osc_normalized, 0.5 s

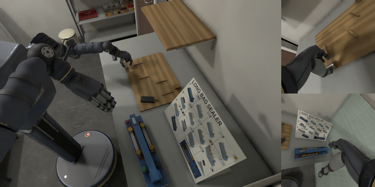R 440 29 439, 0 0 -100, 100 0 0, 96, tips 15 -12 123, 21 106 124, 4 106 125, -13 107 122, -28 104 102. L 283 596 39, 0 0 -100, -79 -61 0, 19, tips 15 -23 124, 15 -71 126, 6 -44 74, -10 -40 66, -21 -39 60. Camera 728 -245 931, -24 55 -80, 95 30 -8

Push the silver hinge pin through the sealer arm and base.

[0.000, 0.000, 0.000, 0.000, 0.000, 0.000, -1.00, 0.000, 0.000, 0.000, 0.000, 0.000, 0.000, 0.000, 0.000, 0.000, 0.000, 0.000, 0.000, 0.000, 0.000, 0.000, 0.000, -0.045, -0.073, 0.007, -0.012, -0.073, 0.60, 0.000, 0.000, 0.000, 0.000, 0.000, 0.000, 0.000, 0.000, 0.000, 0.000, 0.000, 0.000, 0.000, 0.000, 0.000]
